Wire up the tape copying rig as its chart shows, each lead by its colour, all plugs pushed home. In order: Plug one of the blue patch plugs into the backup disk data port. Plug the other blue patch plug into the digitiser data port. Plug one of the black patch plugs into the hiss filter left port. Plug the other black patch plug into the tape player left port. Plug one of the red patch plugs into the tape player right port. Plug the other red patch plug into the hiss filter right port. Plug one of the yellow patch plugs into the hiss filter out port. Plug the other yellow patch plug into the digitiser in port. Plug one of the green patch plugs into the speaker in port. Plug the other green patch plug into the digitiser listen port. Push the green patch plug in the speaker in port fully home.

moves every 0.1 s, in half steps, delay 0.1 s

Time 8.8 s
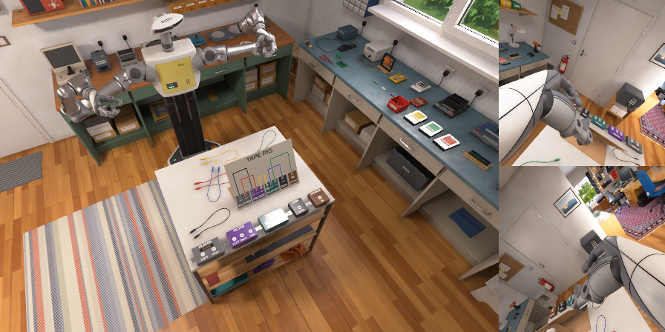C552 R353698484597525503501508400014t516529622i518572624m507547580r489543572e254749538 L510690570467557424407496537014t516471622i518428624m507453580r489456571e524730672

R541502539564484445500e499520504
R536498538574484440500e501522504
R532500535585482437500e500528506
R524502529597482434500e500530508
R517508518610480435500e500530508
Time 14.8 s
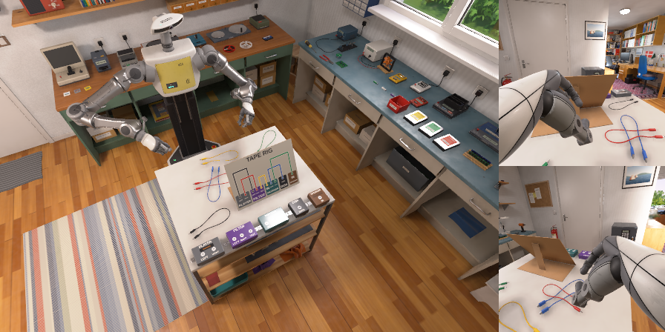C552 R386780496563574524555479420002t518537621i519564622m507547579r490543570e255756539 L481789546462571441449537578014t516471622i518428624m507453580r489456571e490811671

R598496498516452516500t499495501i499505502m500500501e623444407
R603506499513450519500
R608516502511448520500
R608534502509450520500
R608552504505452521500
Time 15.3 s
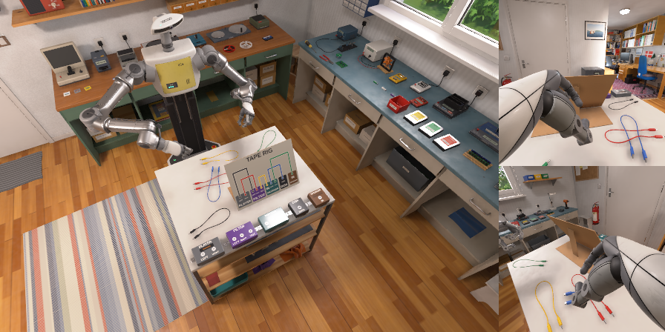C552 R412782496533575557587499451008t517534622i519568623m507547580r489543571e287746517 L481789546462571441449537578014t516471622i518428624m507453580r489456571e490811671

R600572506503456522500
R592590506501460520500
R576606506498466515500
R559618504497474511500e644534524
R540626502496482509500
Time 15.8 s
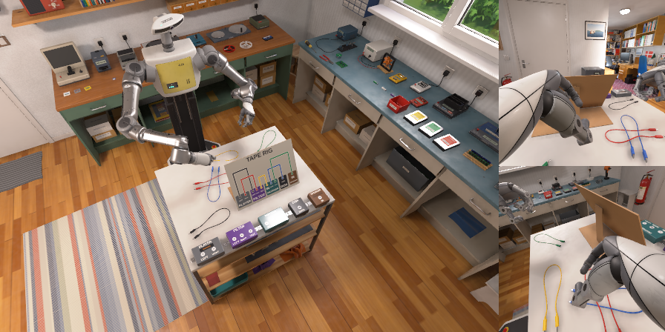C552 R435807497496576565598516488008t517534622i519568624m507547580r489543571e339757513 L482789547461571441449537578014t516471622i518428624m507453580r489456571e490811672

R529624499494486508500
R516602500495492505500
R510576500495496503500
R507562496495496503500
R504546501e603498550
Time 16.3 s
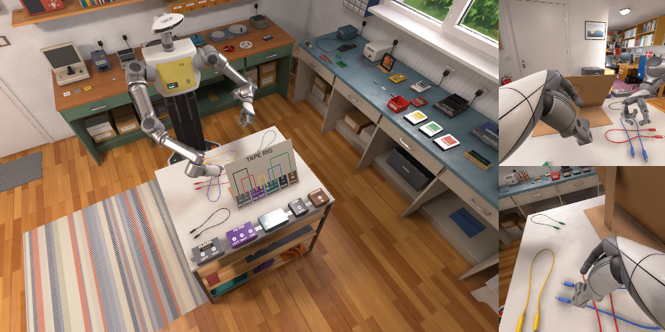C552 R441831496487576563598520496008t517534622i519568624m507547580r489543571e365764524 L481789547461571441449537578014t516471622i518428624m507453580r489456571e490811672

R502526508e565506537
R493514506e527512518
R490506502498500500500e511506510
Re504500501
hold
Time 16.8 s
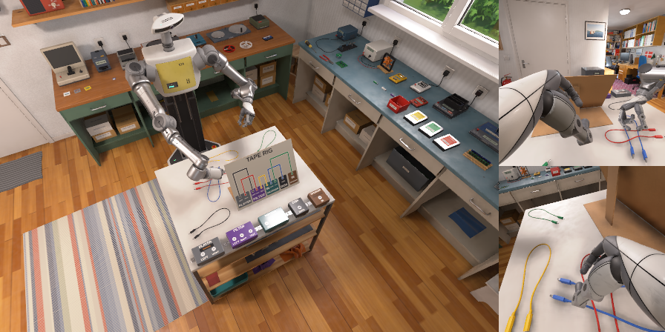C552 R441835497486577563598521496008t517534622i519568624m507547580r489543571e373766530 L481789547461571441449537578014t516471622i518428624m507453580r489456571e490811672

hold
hold
hold
R497506519
R498516540e416564478
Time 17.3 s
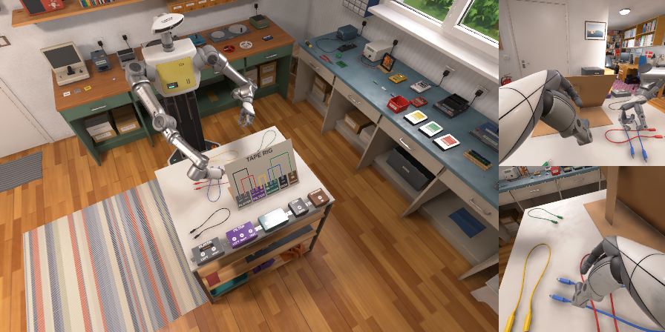C552 R442835497486577563598521496008t517533622i519568624m507547580r489543571e373766530 L481789547461571441449537578014t516471622i518428624m507453580r489456571e490811672

R495530553500500500500
R499536554
R502540541500500498500
R500536523
R498530509
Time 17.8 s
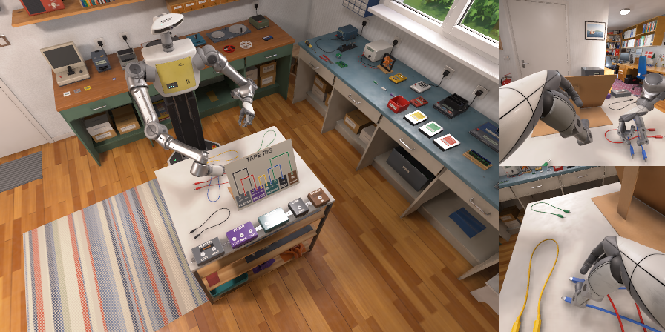C552 R442843508486577562598521497008t517533622i519568624m507547580r489543571e358780528 L481789547461571441449537578014t516471622i518428624m507453580r489456571e490811672

R496524501500500500500
R496516501
R497510503
hold
hold
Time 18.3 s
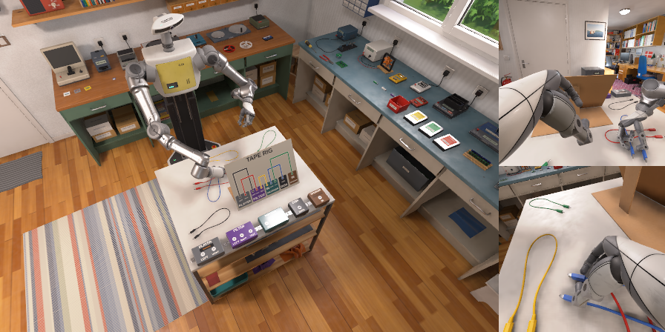C552 R442848508485577562598521497008t517533622i519568624m507547580r489543571e360781530 L481789547461571441449537578014t516471622i518428624m507453580r489456571e490811672

R496500501
hold
Rt500501500i500499500
Rt501504500i500496500
Ri500495500
Rt500504500i500495500
Rt501504500i501495500
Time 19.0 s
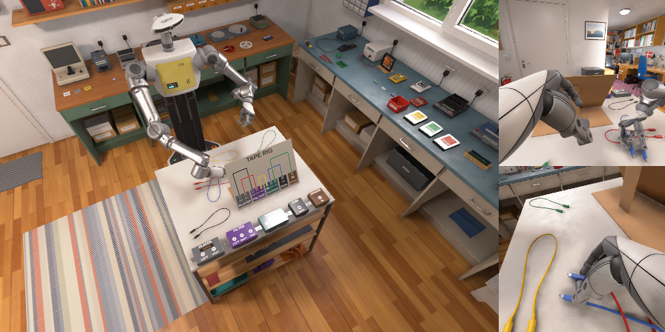C552 R442848508485577562598521497003t517537622i519565624m507547580r489543571e361781530 L481789547461571441449537578014t516471622i518428624m507453580r489456571e490811672

Rt501504500i501495500
Rt501504500i501495500
Rt500502499i500497498
Rt500507497i501493495m500500498r500500498
Rt501512495i502488492m500500496r500500497
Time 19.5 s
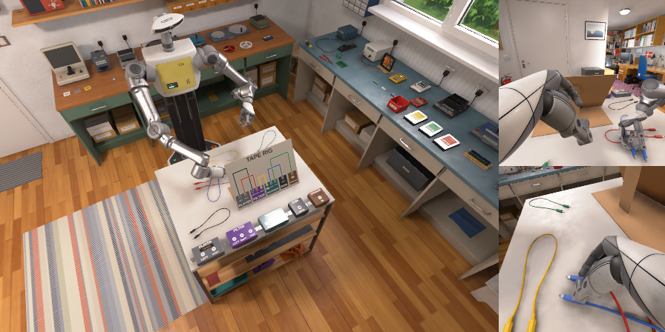C552 R442848508485577562598521497000t518540622i519561624m507547579r489543571e361781530 L481789547461571441449537578014t516471622i518428624m507453580r489456571e490811672

Rt501513495i502487493
R497498503t501513495m500500497r500500497
R497494503t501512496m500500497r500500497
R497486503t501512496i503487493m500500497r500500497
R496480501t501512496m500500497r500501497
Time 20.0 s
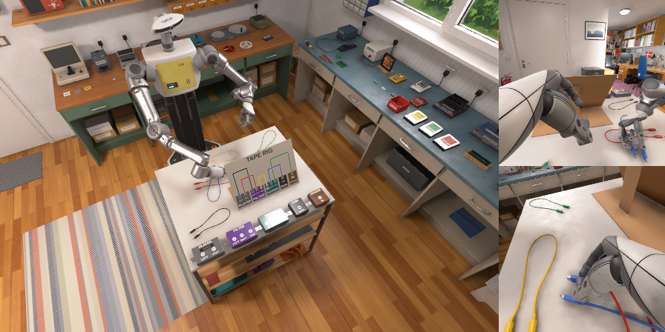C552 R442846508485577562598521497000t518542621i519560623m507547574r489544566e359781530 L481789547461571441449537578014t516471622i518428624m507453580r489456571e490811672

R497474503t501512496m500500497r500501497
R499468502t501511496m500500497r500501497
R498466500t501511495m500500497r500501497
R496466501t501511495m500501497
R497478503t501511495r500501498
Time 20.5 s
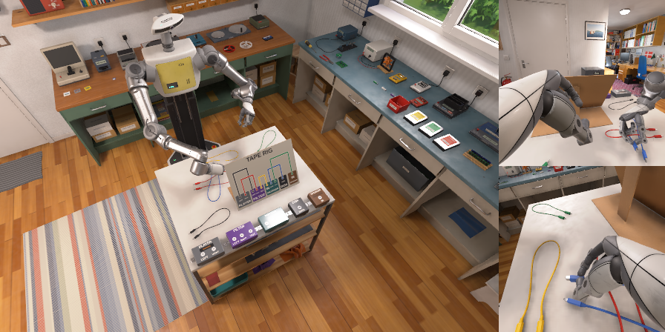C552 R442838508486577562598521497000t518542621i522560624m507547569r489545561e355780527 L481789547461571441449537578014t516471622i518428624m507453580r489456571e490811672

Rt501511496m500501499r500501499
hold
hold
hold
hold
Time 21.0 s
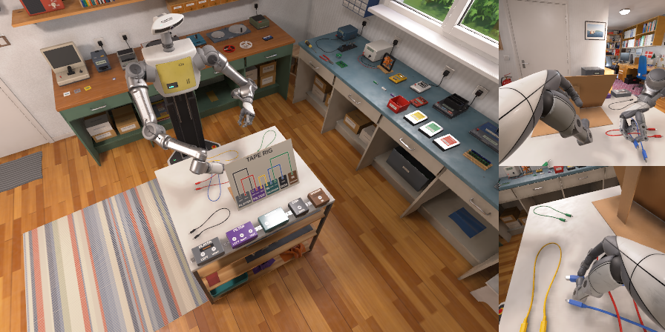C552 R442837508485577562598521497000t518542621i522560624m507548568r489546560e355780527 L481789547461571441449537578014t516471622i518428624m507453580r489456571e490811672

R494498501
hold
R496500501
hold
hold
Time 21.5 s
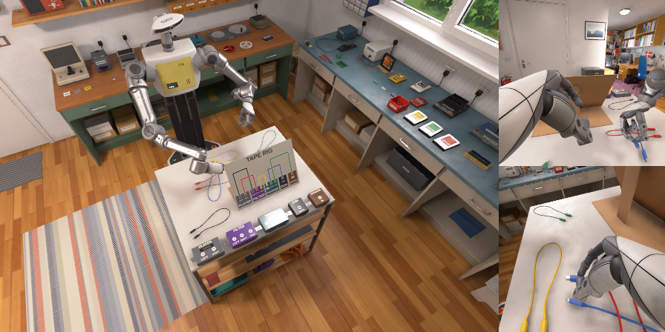C552 R442837508485577562598521497000t518542621i522560624m507548568r489546560e355780527 L481789547461571441449537578014t516471622i518428624m507453580r489456571e490811672

hold
hold
R496512501
R496524501
R497528503
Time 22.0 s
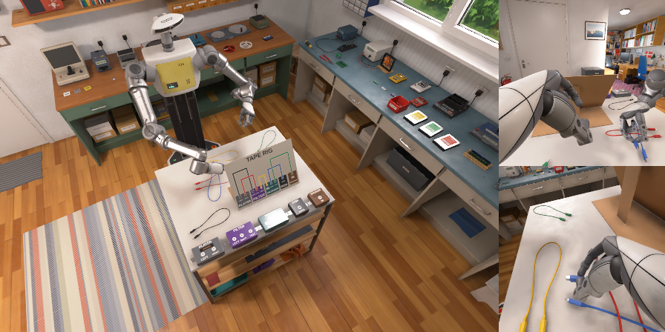C552 R442839508485577562598521497000t518542621i522560624m507548568r489546560e356781528 L481789547461571441449537578014t516471622i518428624m507453580r489456571e490811672

R497528503
R497528503
R497526503
R498516500
Rt503511495i500486492m500501499
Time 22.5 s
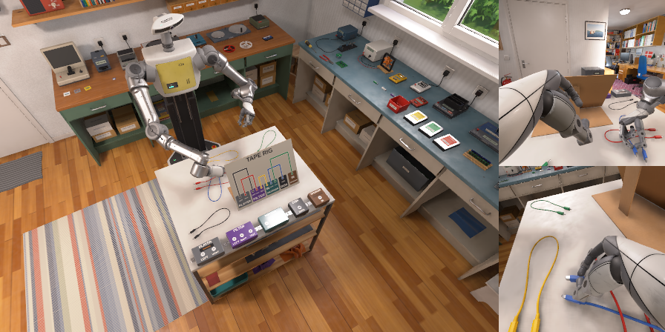C552 R442846508485577562598521497000t518542621i522560624m507548568r489546560e358782529 L481789547461571441449537578014t516471622i518428624m507453580r489456571e490811672

hold
R497500503t504511496
Rt504512496i503487493
hold
Rt502506498i501493497
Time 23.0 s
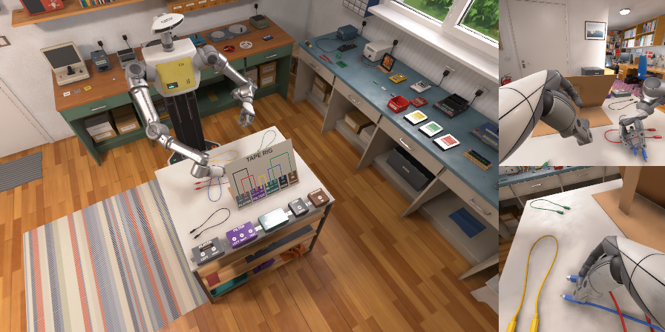C552 R442846508485577562598521497000t518542621i521561624m507549567r489546560e359782530 L481789547461571441449537578014t516471622i518428624m507453580r489456571e490811672

Rt500500499i498498499
Rt500499500i498500500
Rt500499500i499501500
hold
Rt500499499i500501499
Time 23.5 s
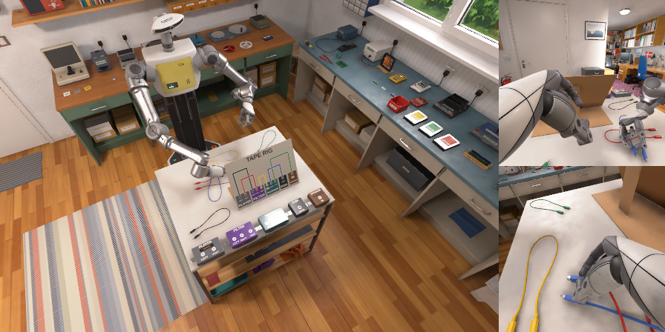C552 R442846508485577562598521497000t518540622i519562624m507549567r489546560e359782530 L481789547461571441449537578014t516471622i518428624m507453580r489456571e490811672

Rt499496500i499504499
Rt499493500i499506499m500499505r500498505
Rt499495501i499505500m500498508r500497507
Rm500499509r500498508
Rm500499507r500499506
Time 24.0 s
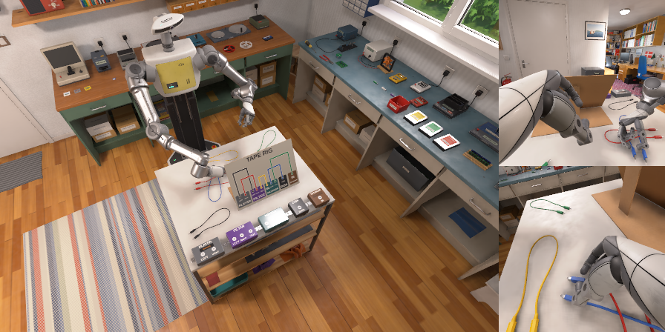C552 R442846508485577562598521497007t517534622i518568623m507547575r489543567e359782530 L481789547461571441449537578014t516471622i518428624m507453580r489456571e490811672

Rm500500505
R497490495r500500502
R497466480r500500501
R499454461
R499458447
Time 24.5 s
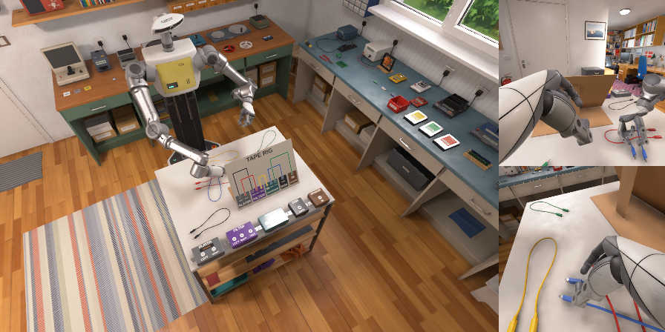C552 R442840504486577562598521497008t517534622i518568623m507547579r489543571e362777528 L481789547461571441449537578014t516471622i518428624m507453580r489456571e490811672

R498478466m500500501
hold
hold
hold
R493498504
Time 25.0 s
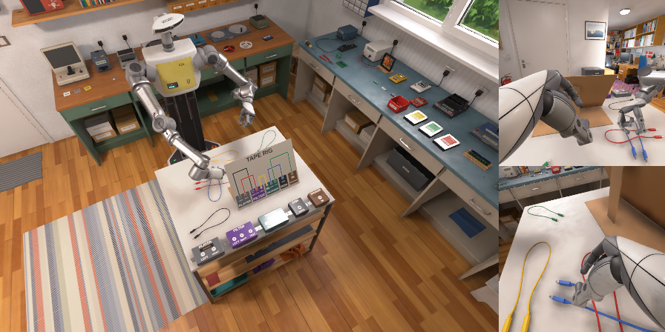C552 R442838499486577562598521497008t517534622i518568623m507547580r489543571e372768530 L481789547461571441449537578014t516471622i518428624m507453580r489456571e490811672

hold
hold
R496510524500496500500e477532500
R494520543500490500500
R492532549500488498500
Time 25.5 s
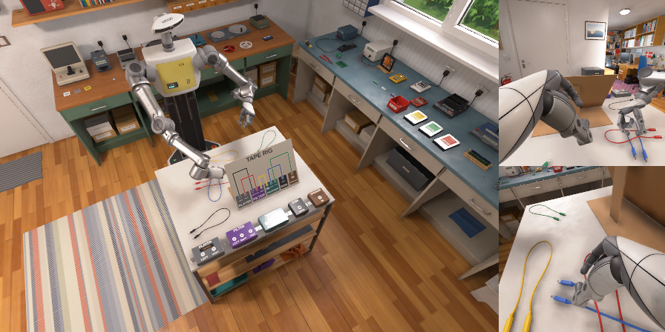C552 R442840502483577561598521500008t517534622i518568623m507547580r489543571e367775530 L482789547461571441449537578014t516471622i518428624m507453580r489456571e490811672

R495536547501488498500
R498536532
R498530517
R495522505
R495514503
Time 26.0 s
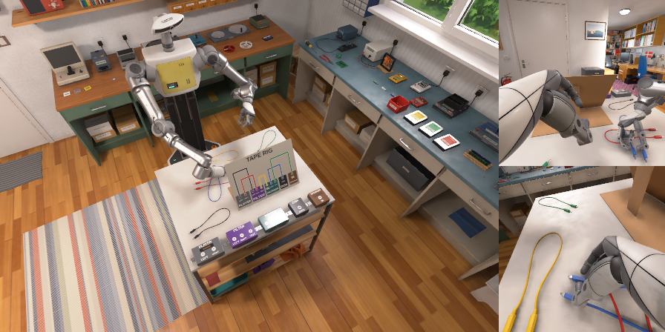C552 R442847509481577561598521505008t517534622i518568623m507547580r489543571e367779533 L482789547461571441449537578014t516471622i518428624m507453580r489456571e490811672

hold
hold
hold
Rt500503500i500497500
Rt501504500i501496500
Ri501496500
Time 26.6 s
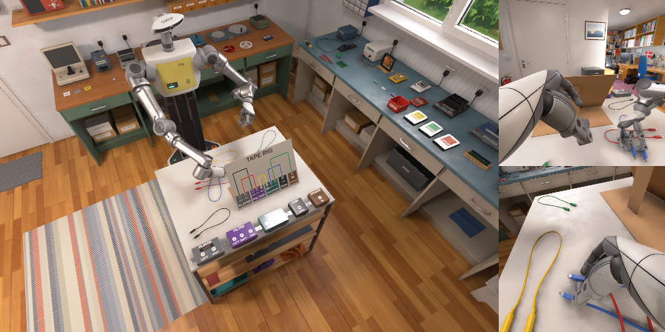C552 R442848509480577561598521505005t517536622i518566623m507547580r489543571e369778534 L481789547461571441449537578014t516471622i518428624m507453580r489456571e490811672

Rt501504500i501496500
Rt501504500i500496500
Rt501504500i500496500
Rt501504500i500496500
Rt500503499i500497499
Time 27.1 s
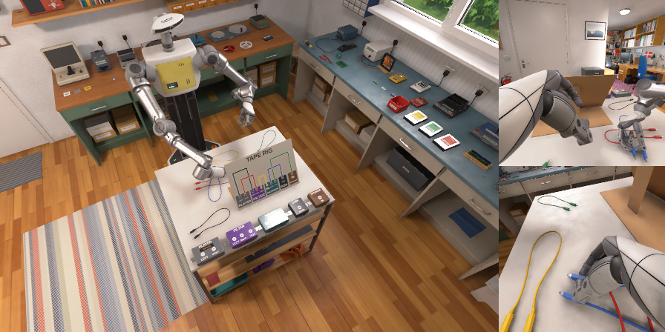C552 R442848509480577561598521505000t518540622i519562624m507547580r489543571e369778533 L481789547461571441449537578014t516471622i518428624m507453580r489456571e490811672

Rt501509497i502491496m500500497r500501498
Rt502514494i503486492r500500497
Rt502514494i503486492m500500496r500500497
R497496503t501512496i502488494m500500497r500500497
R497490503t501512495i501487493m500500497r500500497
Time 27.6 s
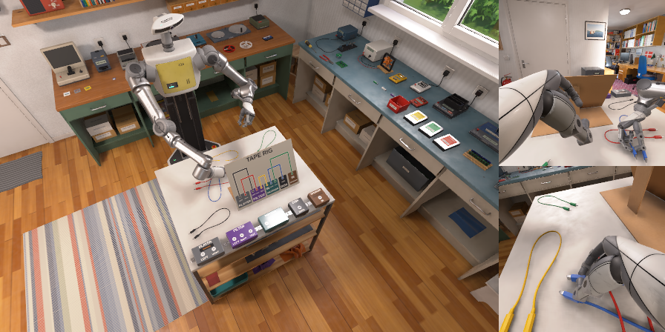C552 R442848509480577561598521505000t518542621i521561623m507547576r489543567e369778533 L481789547461571441449537578014t516471622i518428624m507453580r489456571e490811672

R497482503t501511496i500488494m500500497r500500497
R495476503t500506498i500492496m500500497r500501497
R495468503i501493497m500500497r500501497
R497466503500500500500t500506498m500500497r500501497
R497464503t501508498i502491496m500500497r500501497
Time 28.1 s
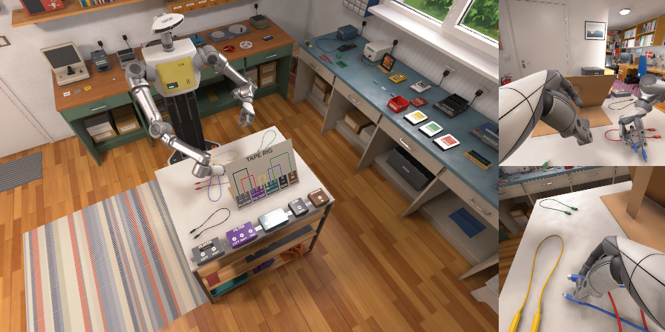C552 R442842509480577560598521505000t518542622i519561624m507547571r489545563e362781531 L481789547461571441449537578014t516471622i518428624m507453580r489456571e490811672

R497472503t500506498i501493496m500500497
R497486503t500506498m500501498r500501499
Rt500505498r500501499
Rt500505498i501493497m500502499
Rt500505498
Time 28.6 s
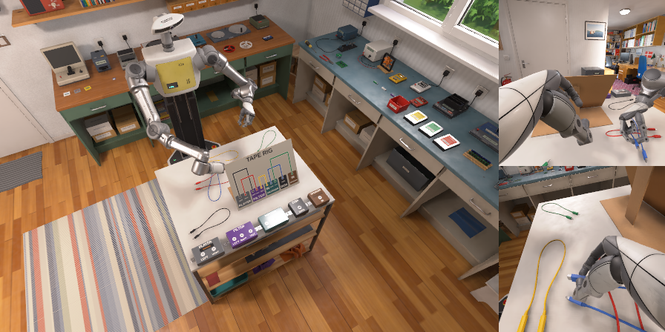C552 R442838509480577561598521505000t518541622i519561624m507548568r489546560e361780530 L481789547461571441449537578014t516471622i518428624m507453580r489456571e490811672

R497498505t500507498i501492496
R493490520t500510496i502489494
R485478539500500498500t500510496
R477464564499500496500t500512496i502488494
R470454580499498496500t501514495i503486492e419538496
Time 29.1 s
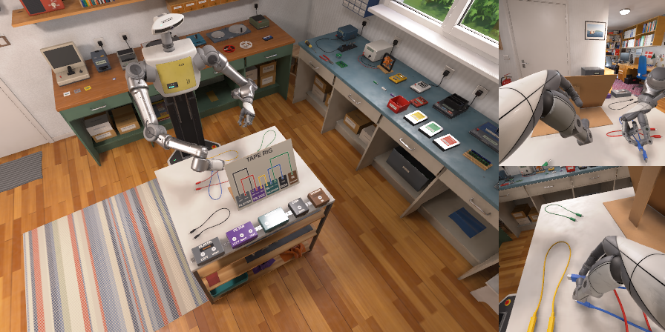C552 R440835514481578560598520505000t518542621i519561623m507549568r489546560e355784529 L481789547461571441449537578014t516471622i518428624m507453580r489456571e490811672

R468444586499498494500t501516493i504483490
R467436582498498492500t501518492i504481489
R463428573497498488500t501521491i504479487
R459422566495498487500t502523489i505477485
R457418558492498485500t502523489
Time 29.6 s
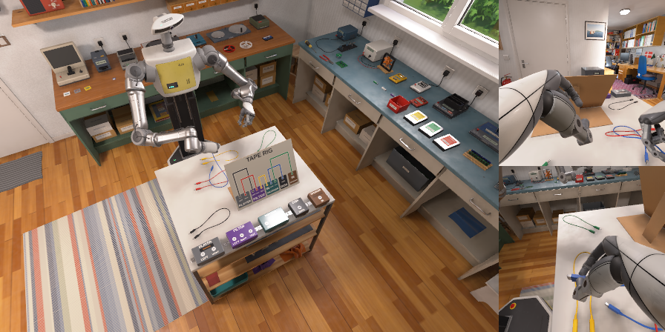C552 R432819534486582556599513506000t518542622i519561624m507549568r489546560e334793529 L481789547461571441449537578014t516471622i518428624m507453580r489456571e490811672

R457414550492496484500t502522489
R458406539489496480500t502522489
R460402529486496479500t502522489
R464398519483496480500t502523489
R468396512481496480500t502523489
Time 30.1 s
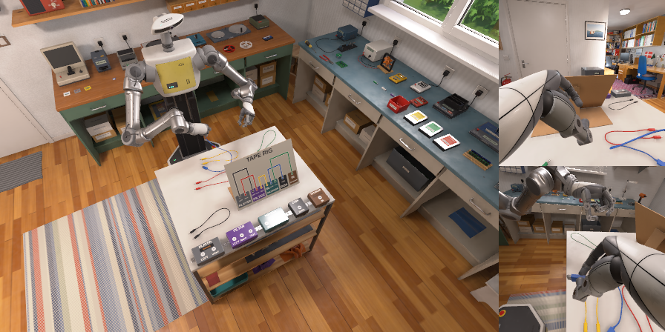C552 R422795544499589545600497507000t518542622i519561624m507549568r489546560e320792527 L481789547461571441449537578014t516471622i518428624m507453580r489456571e490811672

R470394505478498479500t502523489
R473396500476498479500t502522489e490458476
R476396494474498480500t502522489e498452474
R480396486472498480500t502522489e501444471
R485398481471498483500t502523489e504436468
